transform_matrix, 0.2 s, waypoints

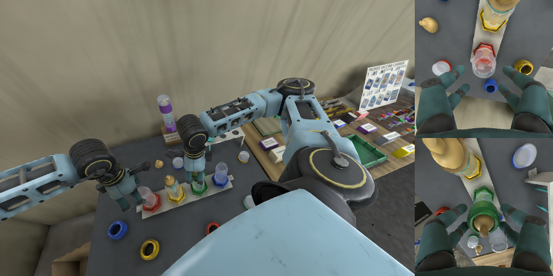R 324 -172 157, 0 0 -100, 74 -68 0, 55, tips 19 -35 131, 19 36 131, -19 36 131, -19 -35 131. L 395 36 155, 1 0 -100, -99 14 -1, 62, tips 19 39 131, 19 -39 131, -19 -34 131, -19 34 130. Base. Camera 114 -50 629, 51 -41 -76, -63 -78 0
right matrix: 0.678 0.735 0.004 0.324 0.735 -0.678 -0.001 -0.172 0.002 0.003 -1.000 0.157; gripper: 0.055; thumb: 0.019 -0.035 0.131; index: 0.019 0.036 0.131; middle: -0.019 0.036 0.131; ring: -0.019 -0.035 0.131
left matrix: -0.136 -0.991 0.013 0.395 -0.991 0.136 -0.004 0.036 0.003 -0.014 -1.000 0.155; gripper: 0.062; thumb: 0.019 0.039 0.131; index: 0.019 -0.039 0.131; middle: -0.019 -0.034 0.131; ring: -0.019 0.034 0.130
base: 0.000 0.000 0.000

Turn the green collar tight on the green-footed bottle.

right matrix: 0.125 0.992 0.002 0.323 0.992 -0.125 0.002 -0.172 0.002 0.002 -1.000 0.157; gripper: 0.054; thumb: 0.019 -0.036 0.131; index: 0.019 0.035 0.131; middle: -0.019 0.035 0.131
left matrix: -0.061 -0.998 0.013 0.384 -0.998 0.061 -0.003 0.039 0.002 -0.013 -1.000 0.185; gripper: 0.061; middle: -0.019 -0.037 0.131; ring: -0.019 0.038 0.131
